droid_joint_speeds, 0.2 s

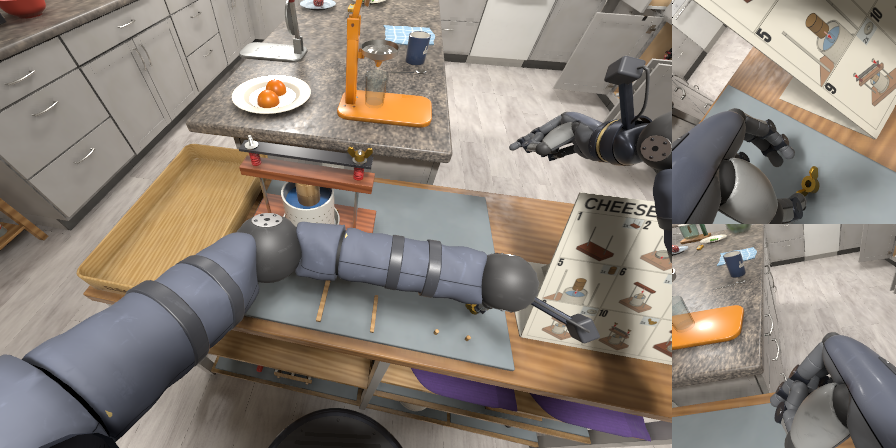R joints 30 49 -5 110 52 -74 68, 598 -321 269, 36 59 -72, 85 -52 0, 0, tips 21 44 80, 17 47 124, 6 43 75, -10 40 66, -22 39 60. L joints 66 -18 -93 83 34 -76 67, 383 -278 73, -1 0 -100, -79 61 1, 36, tips 15 -21 124, 24 -72 125, 6 -72 125, -10 -40 66, -22 -39 59. Torso joints 693. Base. Head 2 51. Camera 127 3 599, 63 2 -77, 4 -100 0

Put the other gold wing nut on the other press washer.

[0.03, 0.00, -0.01, 0.00, 0.01, -0.02, 0.00, 1.00, 0.000, 0.000, 0.000, 0.000, 0.000, 0.000, 0.000, 0.000, 0.000, 0.000, 0.000, 0.000, 0.000, 0.000, 0.000, -0.33, 0.03, 0.06, -0.09, -0.29, 0.03, -0.16, 0.66, -0.001, -0.011, 0.000, 0.000, 0.005, 0.000, 0.000, 0.005, 0.000, 0.000, 0.000, 0.000, 0.000, 0.000, 0.000, -0.009, 0.000, 0.000, 0.00, 0.00, 0.00]
